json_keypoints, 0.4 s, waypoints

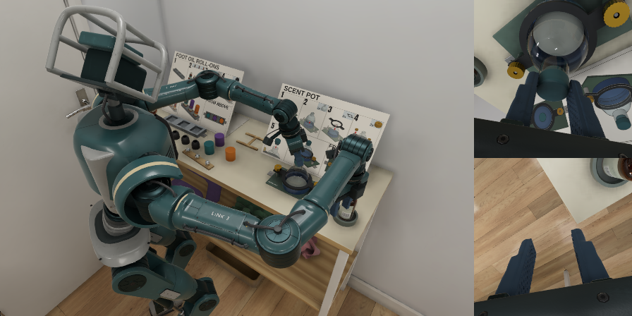R 514 -369 173, 0 0 -100, 99 13 0, 40. L 565 -101 130, 28 -13 -95, 36 93 -2, 31. Base. Camera 8 -782 855, 32 70 -64, 90 -44 -2
{"right": {"points": [514.2, -368.9, 292.7, 484.3, -373.1, 172.8, 543.9, -365.4, 172.7]}, "left": {"points": [531.2, -85.7, 244.3, 573.9, -76.7, 129.6, 555.3, -124.7, 130.5]}, "base": [0.0, 0.0, 0.000]}

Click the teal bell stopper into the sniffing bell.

{"right": {"points": [515.0, -368.9, 292.0, 485.1, -373.3, 172.0, 544.7, -365.6, 171.9]}, "left": {"points": [532.1, -85.9, 231.5, 572.2, -81.2, 116.6, 557.2, -120.2, 117.3]}, "base": [0.1, -0.1, 0.000]}
